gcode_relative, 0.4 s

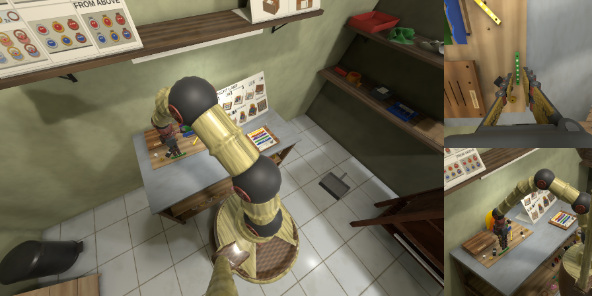R 591 177 76, 0 0 -100, -100 4 0, 21. Base. Camera 39 160 868, 46 -26 -85, -49 -87 0

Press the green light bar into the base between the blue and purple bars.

G91 G1 X-0.1 Y-0.2 Z-1.6
